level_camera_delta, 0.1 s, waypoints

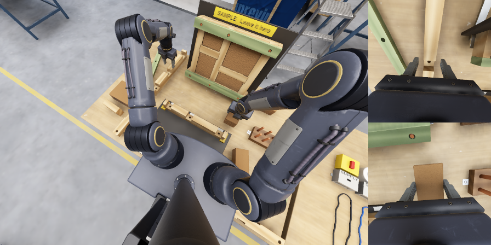R 298 670 308, 13 97 21, 86 0 -52, 69. L -102 658 680, 0 100 0, 85 0 -52, 57. Base. Head 28 69. Camera 754, 0 93 36, 100 0 0

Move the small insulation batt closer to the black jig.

R501510500500500500490 L500500500500500500500 B501500500 E499499
